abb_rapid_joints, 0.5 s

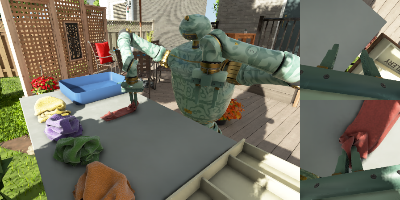R joints 142 25 -127 110 -81 71 2, 498 -112 841, -5 5 -100, 70 -71 -7, 8. L joints 135 65 -90 120 160 -131 127, 444 288 972, 0 0 -100, -35 94 0, 50. Torso joints 153. Base. Camera 975 620 1232, -58 -72 -39, -78 62 1
T_ROB_R: MoveAbsJ [141.7,25.4,-127.4,109.8,-81.5,70.9,2.4], vmax, fine, tool0;
T_ROB_R: g_MoveTo 7.6;
T_ROB_L: MoveAbsJ [134.6,64.5,-90.1,120.5,159.9,-131.0,127.0], vmax, fine, tool0;
T_ROB_L: g_MoveTo 50.3;
Set_torso [152.8];
Set_base [0.0,0.0,0.0];

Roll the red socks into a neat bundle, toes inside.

T_ROB_R: MoveAbsJ [138.1,27.1,-124.5,100.0,-74.5,79.9,-24.1], vmax, fine, tool0;
T_ROB_R: g_MoveTo 4.1;
Set_base [0.0,-0.1,0.0];
